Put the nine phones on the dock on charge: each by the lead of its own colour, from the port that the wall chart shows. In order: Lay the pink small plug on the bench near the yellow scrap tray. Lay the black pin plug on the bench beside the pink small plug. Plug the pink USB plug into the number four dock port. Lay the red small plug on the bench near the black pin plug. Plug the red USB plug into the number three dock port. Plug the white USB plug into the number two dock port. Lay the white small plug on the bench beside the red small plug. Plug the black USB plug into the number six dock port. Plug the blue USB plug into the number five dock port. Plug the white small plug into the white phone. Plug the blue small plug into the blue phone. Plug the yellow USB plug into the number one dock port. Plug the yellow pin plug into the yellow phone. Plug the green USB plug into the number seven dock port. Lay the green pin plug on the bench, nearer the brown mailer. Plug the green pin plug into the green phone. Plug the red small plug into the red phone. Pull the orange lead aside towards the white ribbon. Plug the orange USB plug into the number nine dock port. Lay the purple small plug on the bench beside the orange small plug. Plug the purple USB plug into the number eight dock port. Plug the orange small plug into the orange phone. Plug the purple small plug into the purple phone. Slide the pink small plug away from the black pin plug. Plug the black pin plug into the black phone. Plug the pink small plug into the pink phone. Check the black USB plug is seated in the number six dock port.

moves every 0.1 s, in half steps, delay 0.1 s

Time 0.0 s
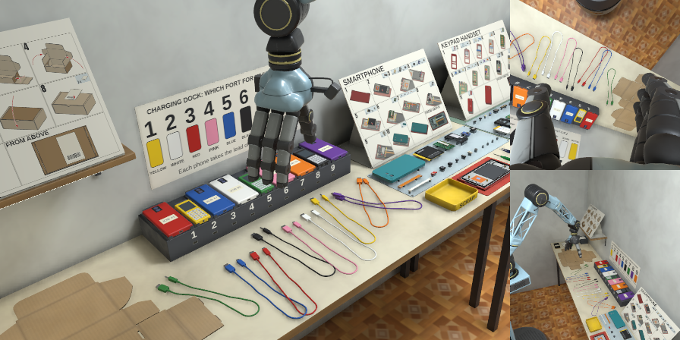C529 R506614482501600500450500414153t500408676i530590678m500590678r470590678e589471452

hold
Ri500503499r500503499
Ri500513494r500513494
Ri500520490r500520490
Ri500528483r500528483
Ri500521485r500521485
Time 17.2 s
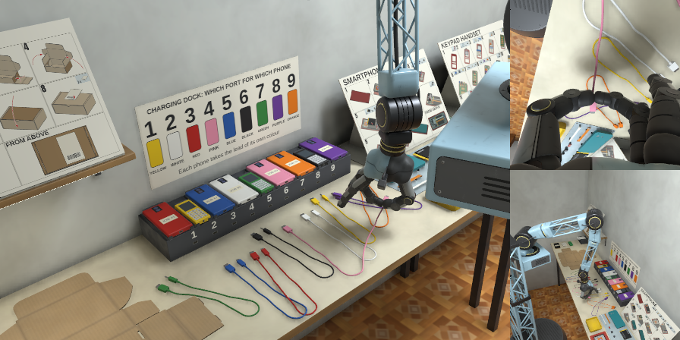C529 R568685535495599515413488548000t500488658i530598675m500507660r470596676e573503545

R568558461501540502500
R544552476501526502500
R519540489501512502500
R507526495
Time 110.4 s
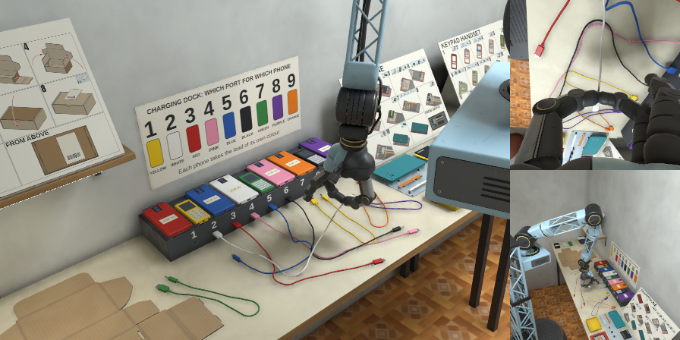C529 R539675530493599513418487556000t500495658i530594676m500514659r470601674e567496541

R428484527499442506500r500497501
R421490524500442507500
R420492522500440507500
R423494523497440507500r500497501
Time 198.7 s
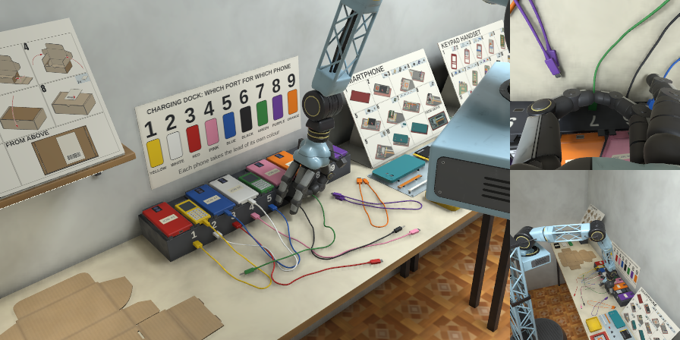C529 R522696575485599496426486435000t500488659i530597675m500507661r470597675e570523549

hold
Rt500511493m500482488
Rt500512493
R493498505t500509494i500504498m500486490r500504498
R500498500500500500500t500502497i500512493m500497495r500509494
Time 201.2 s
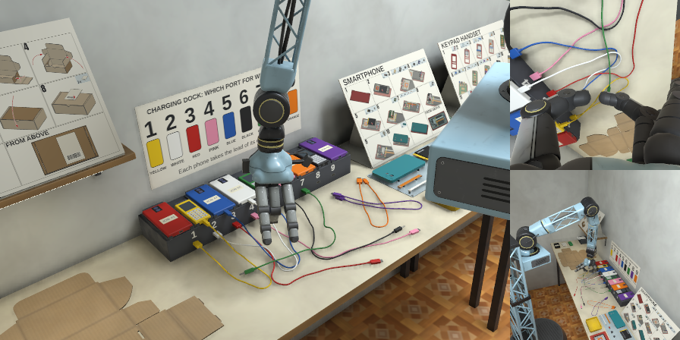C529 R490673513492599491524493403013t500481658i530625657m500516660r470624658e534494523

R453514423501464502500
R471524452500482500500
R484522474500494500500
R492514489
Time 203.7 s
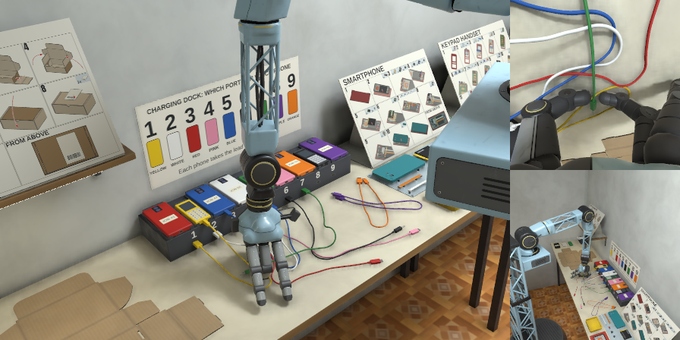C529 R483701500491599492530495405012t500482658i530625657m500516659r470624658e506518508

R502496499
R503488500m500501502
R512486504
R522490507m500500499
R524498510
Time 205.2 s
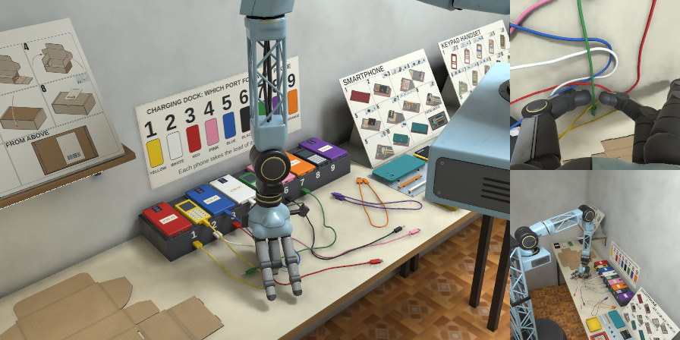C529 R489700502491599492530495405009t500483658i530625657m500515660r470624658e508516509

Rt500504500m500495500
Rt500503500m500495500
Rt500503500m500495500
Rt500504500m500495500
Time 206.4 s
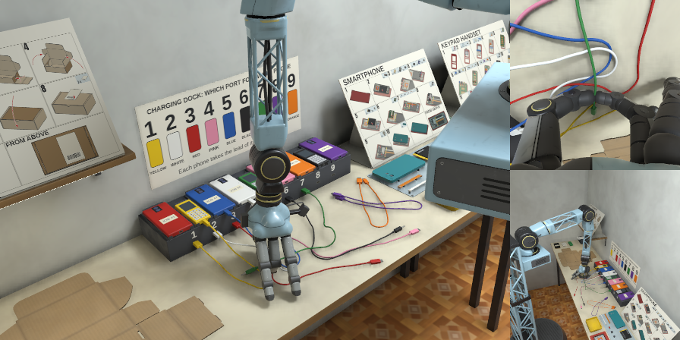C529 R489698502491599491530494405000t500488659i530617663m500508660r470611668e509515511

R517440510488506496500i500492505e591462573
R519442513487508495500i500492505
R532452521488518496500i500492505r500495503
R557468535492532499500i500492505r500494504
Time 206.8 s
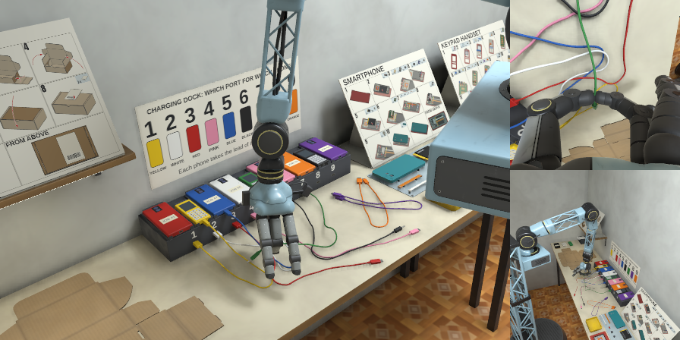C529 R492686504493599484526487404000t500488658i530607670m500508660r470608670e526506523

R574482546494544499500i500493504r500494504
R576490552496546501500i500496502r500497502
R575500550498546501500r500499500
R572506547500546500500i500498500r500501499
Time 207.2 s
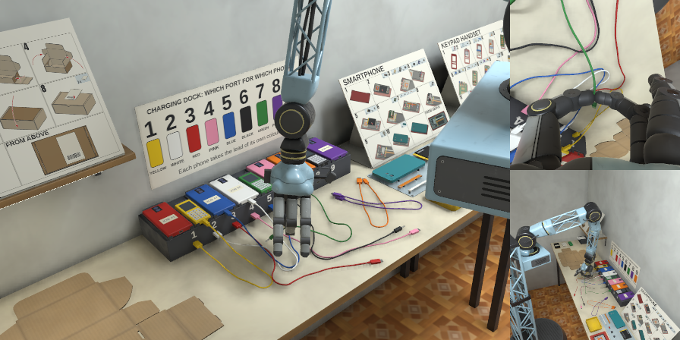C529 R506680513489598483497483402000t500488658i530599675m500508660r470603674e542501532

R567512546500546500500r500500499
R565516547500546500500i500497501r500498501
R564518548500546500500r500496502
R562520546500548500500r500495502
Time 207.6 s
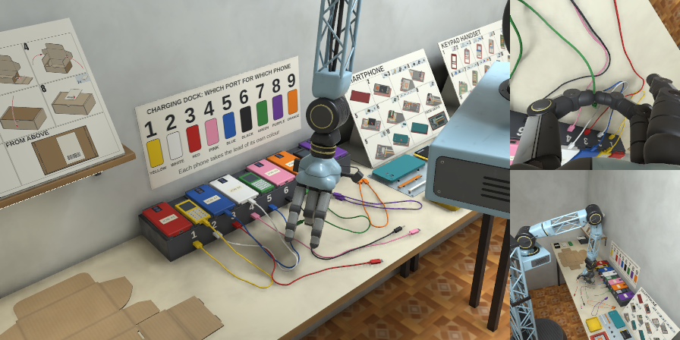C529 R521683523483598488463482409000t500488658i530596675m500508660r470602673e553502538

R555518539500542500500r500497501
R545514532500532500500r500497501
R531508522502522499500r500497501
R516504513502512499500
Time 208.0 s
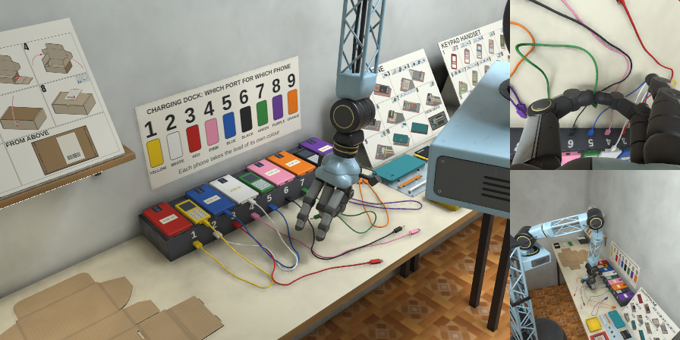C529 R532687532480598493436482425000t500488658i530595676m500508660r470597675e563505543

R505502504500506500500
R503500500500502500500
hold
hold
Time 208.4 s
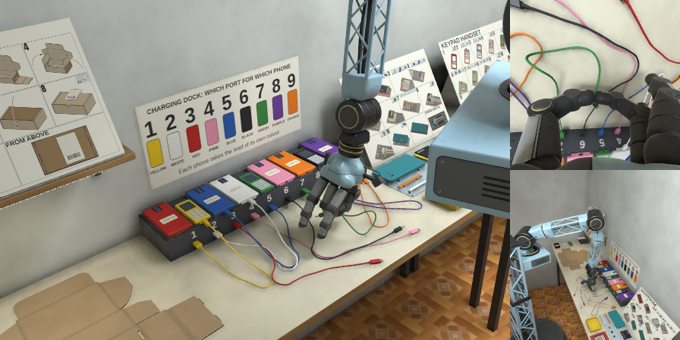C529 R535687534480598495432482429000t500488658i530595676m500508660r470594676e564505543

hold
hold
hold
R500500500
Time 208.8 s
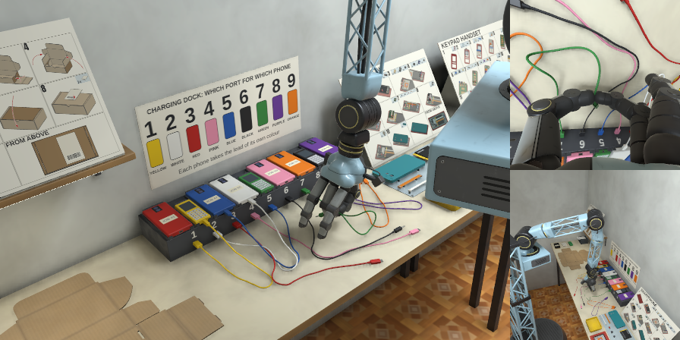C529 R535687533480598495432482429000t500488658i530595676m500508660r470594676e564505543

R498502504
R492512523502504499500
R485524545503510498500
R486538546502510496500
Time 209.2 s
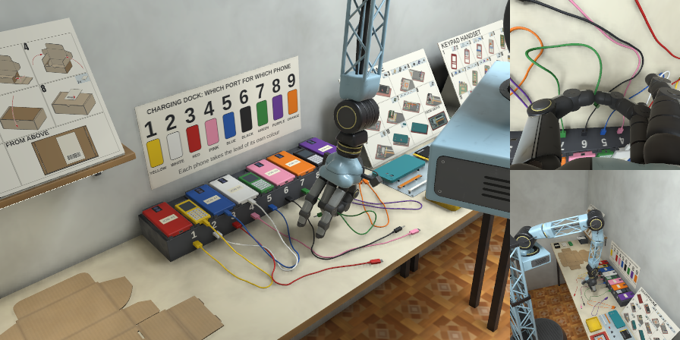C529 R533690538481598496429484431000t500488658i530595676m500508660r470594676e563508544

R493546535502508496500
R500542514503504498500
R504530499
R504520492
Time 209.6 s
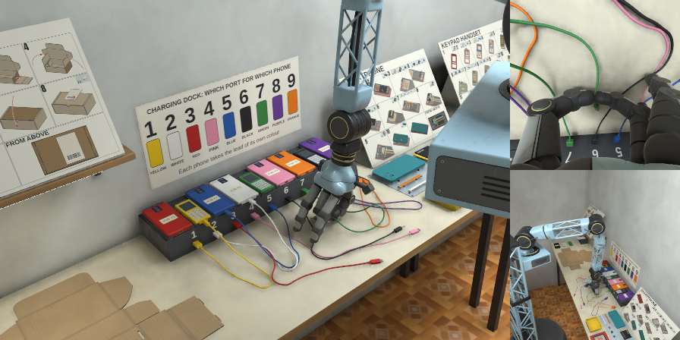C529 R533698543483598498427486434000t500488658i530595676m500508660r470594676e560515545

R504512495
R503508498
hold
R500502497
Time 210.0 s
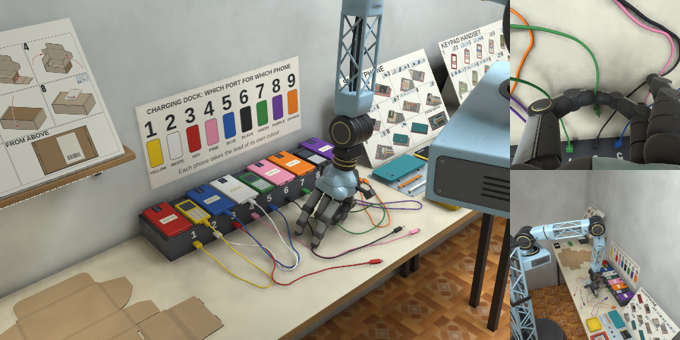C529 R533700542482598498426485434000t500488658i530597675m500508660r470594676e560518546

hold
hold
Rt500503497i500505498m500495496r500507497
Rt500498499i500516491m500502499r500520489
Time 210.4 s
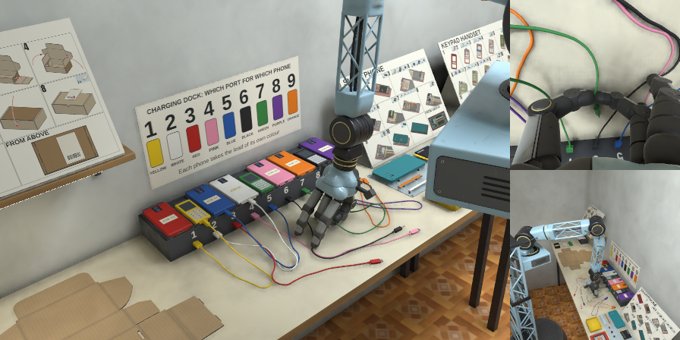C529 R533700542482598498426485434000t500488658i530597675m500508660r470596676e560518546

Rt500494500i500521486m500508500
Rt500493500i500520486m500508500r500519487
R500500500t500494500i500513490m500507500r500515489
Rt500497500i500507495m500503500
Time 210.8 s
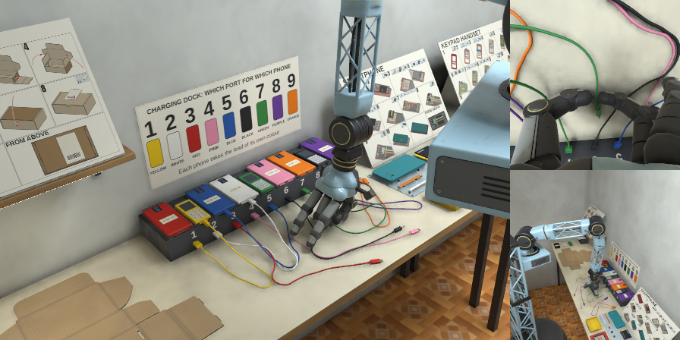C529 R533700542483598498427486434009t500483658i530619662m500515660r470617663e559518545

Ri500504497
hold
Ri500501499m500499500
R500498500
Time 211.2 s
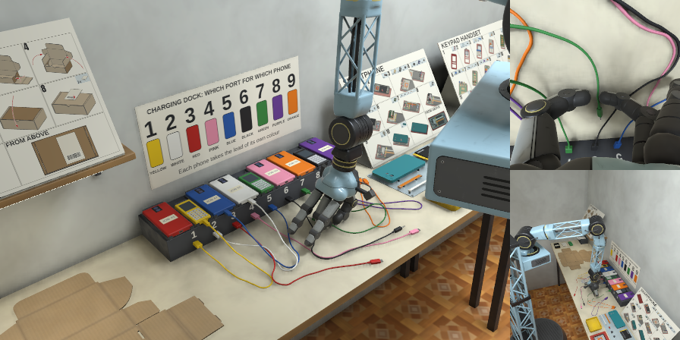C529 R533700542483598498427486433013t500481658i530624657m500517660r470625657e558518545

R500490500
R500484500
R493474507
R484466519
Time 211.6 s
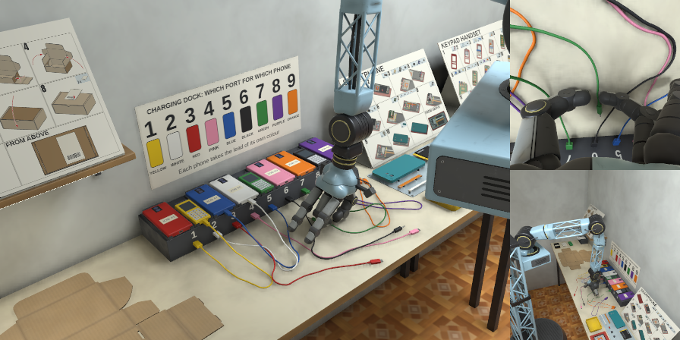C529 R533698542483598498427486434013t500481658i530624657m500516660r470625657e559516545

R477462526
R475464527
R481472521
R490484510
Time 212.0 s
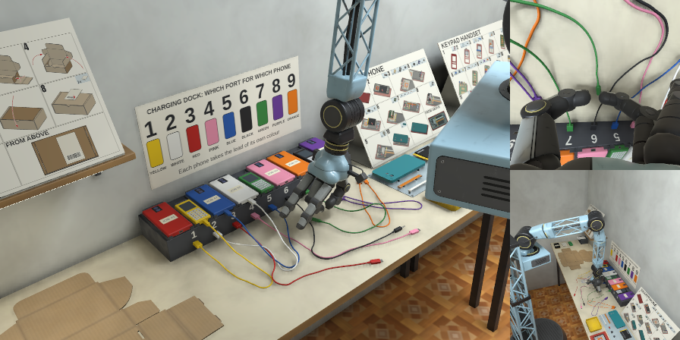C529 R528690548483598499427486433013t500481658i530624657m500516660r470625657e560509543

R495492503
R498496501
hold
hold
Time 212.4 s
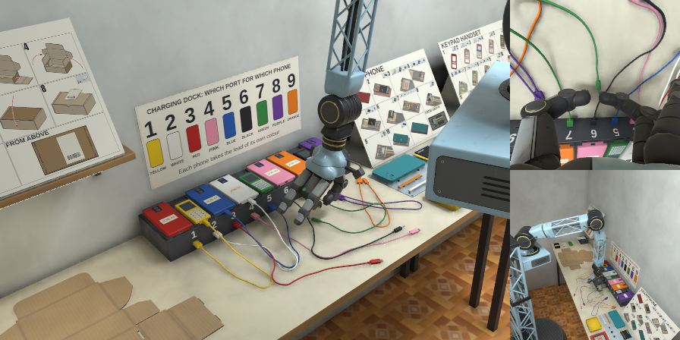C529 R528689548483598498427486433013t500481658i530624657m500516660r470625657e561507543

hold
hold
hold
hold
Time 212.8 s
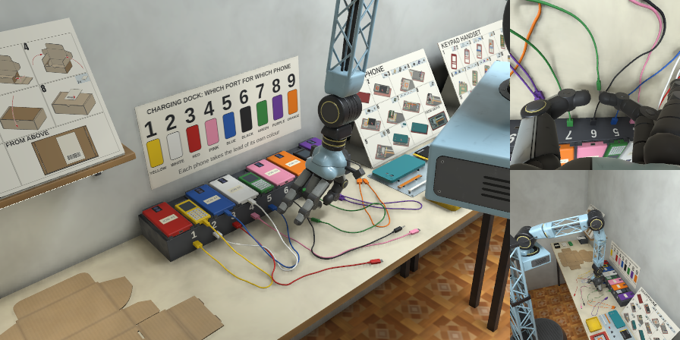C529 R527689548483598498427486433013t500481658i530624657m500516660r470625657e561507543

hold
hold
hold
hold
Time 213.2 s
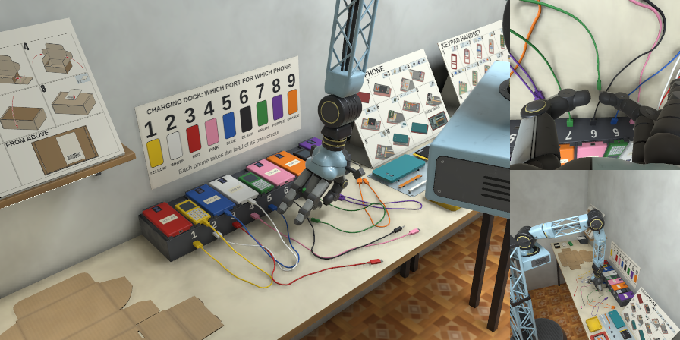C529 R527689548483598499427486433013t500481658i530624657m500516660r470625657e561507543

hold
R498504487504490495500
R495510476510482490500
R494522477510484490500
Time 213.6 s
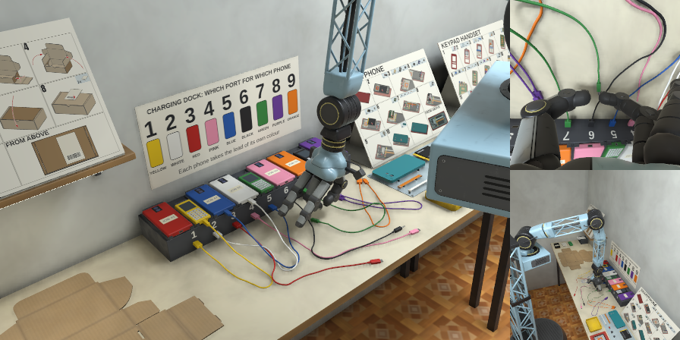C529 R527689547485599499430489430013t500481658i530624657m500516660r470625657e558507542

R496532488505492494500
R503540498503496498500
R502540499
R498532497
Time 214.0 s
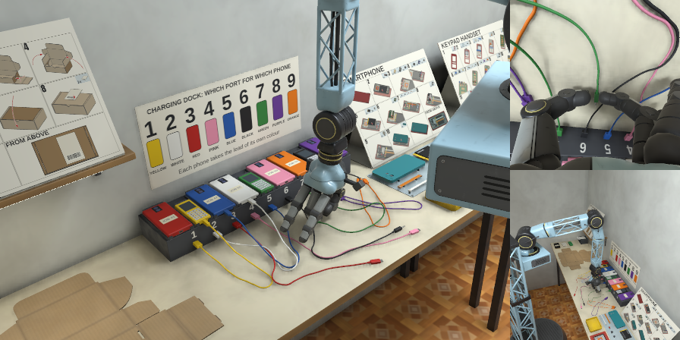C529 R527697545488599503434494425013t500481658i530624657m500516660r470625657e544512537

R498524497
R500516500
R500508500
R500504500
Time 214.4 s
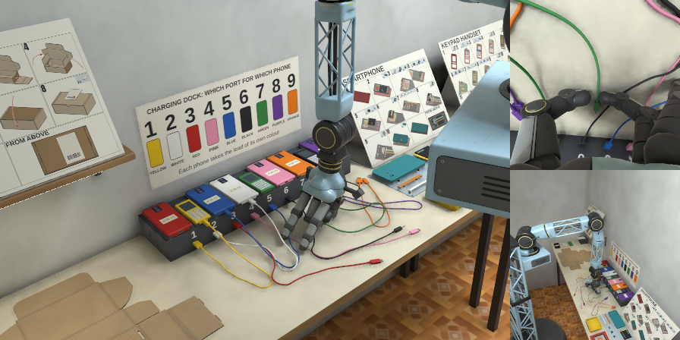C529 R527701544488599503434495425012t500481657i530624657m500516660r470625657e542517538

Rt500500501
hold
hold
R499478498
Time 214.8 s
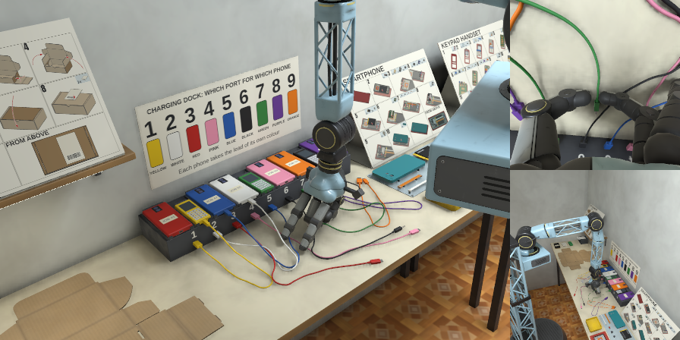C529 R527701544489599503434495425011t500482657i530624657m500516660r470625657e542518537

R499450498t500499502
R500420500t500500501
R502408499
R500424500t500500499
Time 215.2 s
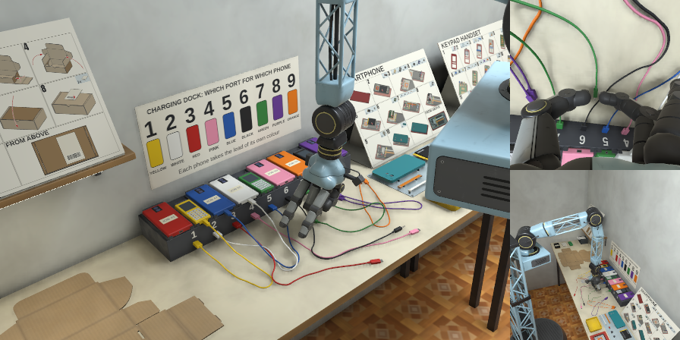C529 R527686544488599503434495425012t500481659i530624657m500516660r470625657e545503535

R500450500
R500472503
R500484500
hold
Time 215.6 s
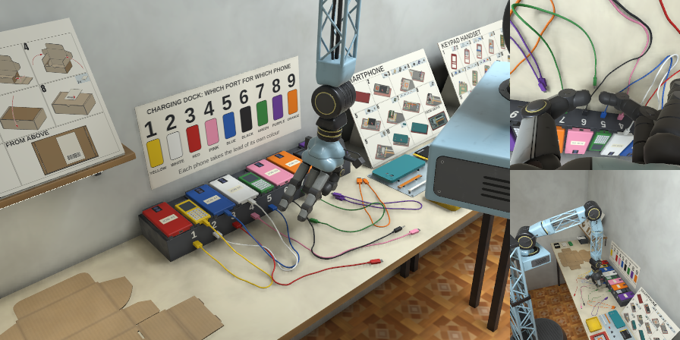C529 R527679545488599503434495425012t500481658i530624657m500516660r470625657e547496533

R500498500
R500500500
hold
hold
R495538496
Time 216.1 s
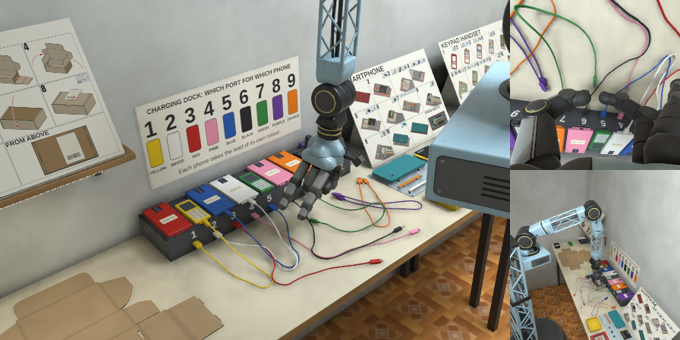C529 R527678544488599503434495425012t500481658i530624657m500516660r470625657e548495533

R491578494499502498500
R493596497e468590518
R497588500e477586516
R503562498e485562510
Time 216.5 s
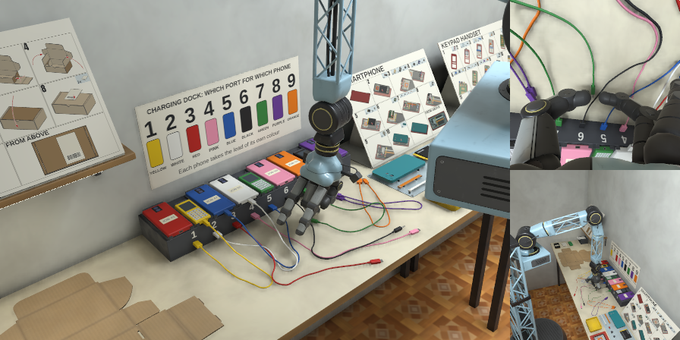C529 R525692544489599502433494426012t500481658i530624657m500516660r470625657e543508536

R502534499e491534504
R500516500e497518502
R500508500
hold
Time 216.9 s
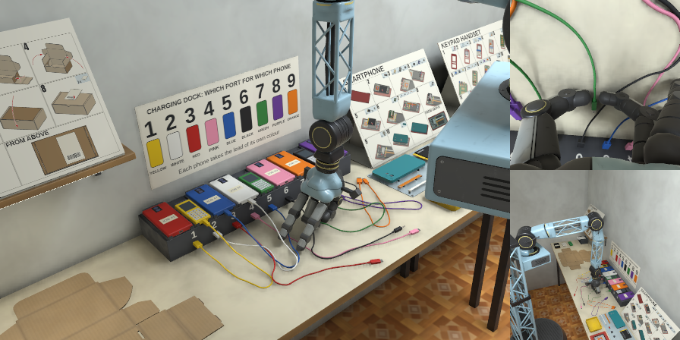C529 R526701544489599502433495426012t500481657i530624657m500516660r470625657e542517537

hold
Rt500499501
Rt500499502
hold
hold
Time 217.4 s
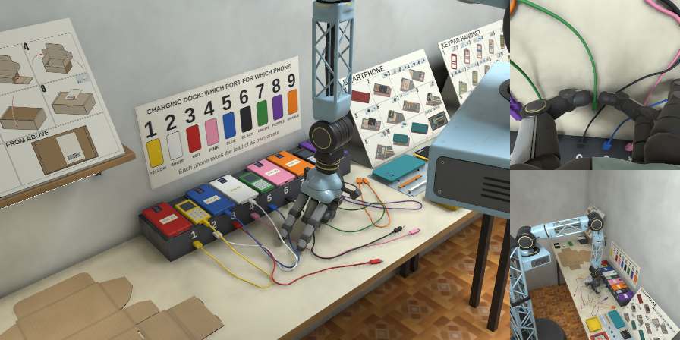C529 R526701544489599503433495426012t500482657i530624657m500516660r470625657e541518537

Rt500502501m500497500
Rt500504501m500495500
Rm500495500
Rt500504501m500495500
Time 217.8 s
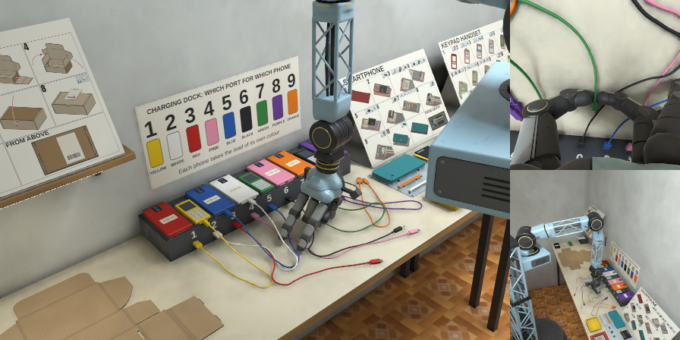C529 R526701544489599503433495426006t500484657i530624657m500513660r470625657e541517537

Rt500503501m500495500
Rt500503501m500495500
Rt500499500m500499499
Rt500505497i500497503m500491495r500497503
Rt500510494i500493506m500483489r500493506
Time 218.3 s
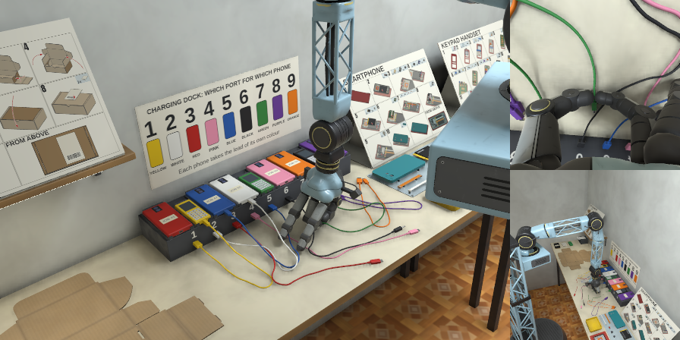C529 R526701544489599503433495426000t500487657i530624657m500510660r470624657e541517537

R500504497t500513493i500493506m500478486r500493506
R500496497t500512493i500492506r500492506
R499486498t500510494i500492506m500483489r500492506
R500474500t500508496i500492506m500487492r500492506
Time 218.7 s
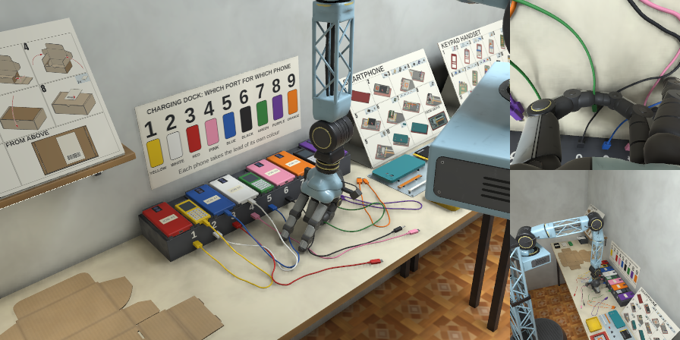C529 R526701544489599503433495426000t500489656i530616664m500505658r470616664e541517537

R500462500t500506498i500492505m500491495r500492505
R500462500t500503499i500492505m500495498r500492505
R502474499t500502500i500495503m500497499r500496502
R500486500t500502499i500498501
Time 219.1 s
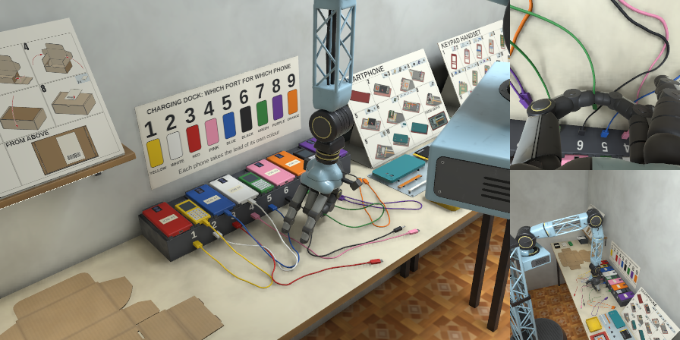C529 R526694543489599503433495426000t500489657i530606671m500506659r470606671e543511536

Ri500502499r500502499
Ri500504498r500503498
Ri500504497r500503498
Rr500503498
Ri500502498
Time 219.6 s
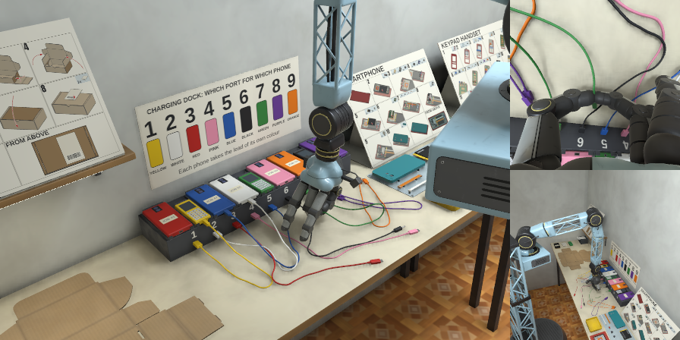C529 R526693543489599503433495426000t500488658i530608669m500507660r470608669e543509536

hold
R500484500
R500458500
R494430502500504503500
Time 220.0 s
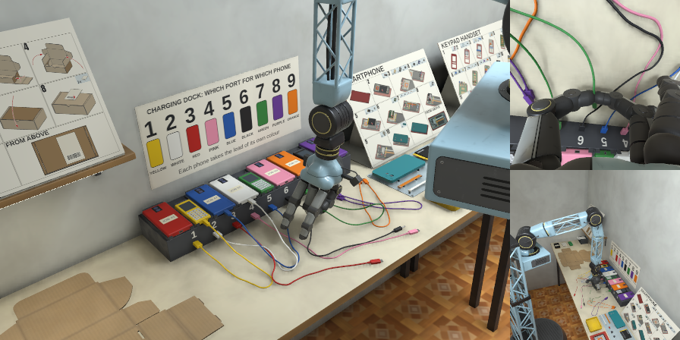C529 R526690544489599503433495426000t500488658i530610668m500507660r470610668e543508535

R482412503497510507500
R460422506493520515500
R438454512490532524500i500501499r500501499
R424498514490534527500i500502499r500502498
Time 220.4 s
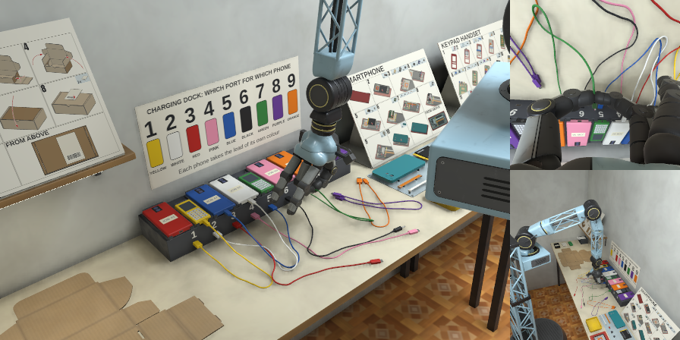C529 R519674545482598502426487434000t500488658i530610668m500507660r470610668e552493534

R420536515493526522500i500503498r500503498
R430550515498516514500i500503498r500503498
R452540519r500503498
R474524519500502503500i500502499
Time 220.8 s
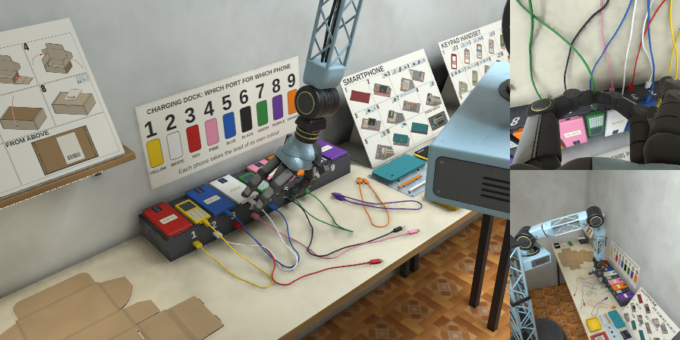C529 R503681549470595502418475448000t500488658i530614665m500507660r470614666e558505541

R489512513i500502499r500502499
R493508505
Ri500499501r500499501
Ri500497502
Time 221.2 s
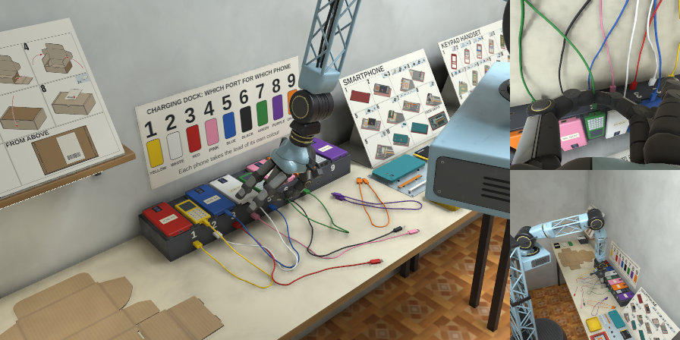C529 R501683551469595502418475448000t500488658i530616664m500507660r470616664e558507542

R501500502i500496502r500498501
Ri500497502r500498501
Rr500498501
Ri500499501r500498501
hold
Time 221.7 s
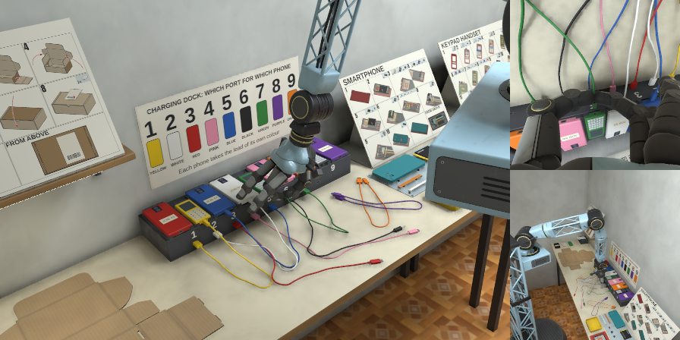C529 R501683551469595502418475448000t500488658i530611667m500507660r470611667e558508542

Rr500499501
R505488489499494496500
R514470471498484487500
R515462445498468484500
R509468423500446486500
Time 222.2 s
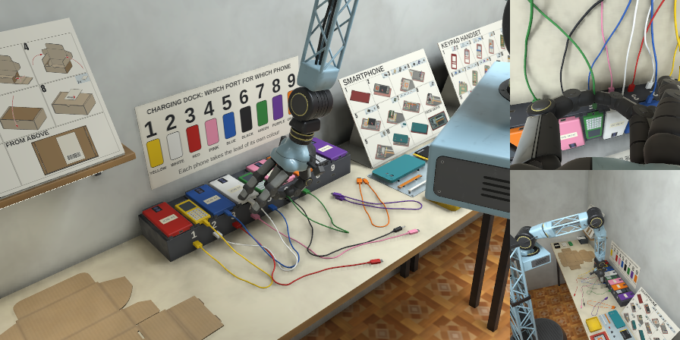C529 R503680548473596500420478444000t500488658i530611667m500507660r470611668e555503539

R503480412502432489500i500501500r500501499
R498490411503426493500i500501499r500502499
R496496407502424496500i500502499r500502498
R497500409503426498500i500502498r500502498
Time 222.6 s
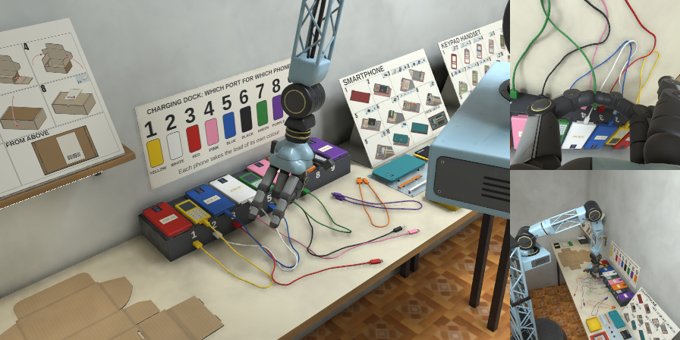C529 R504675528483598490460484410000t500488658i530612667m500507660r470613667e545496532

R501508408502426499500i500503498r500502498
R506516405502426499500i500502498r500503498
R514524406500426500500
R522532403500426500500
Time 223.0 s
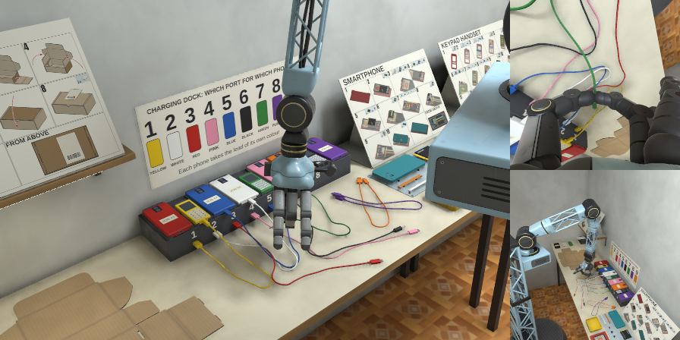C529 R504677510490598486508486401000t500488658i530615665m500507660r470614665e537496527

R526536408502430499500
R524536417502438499500
R522536423499444498500
R524548437499448498500e416546430
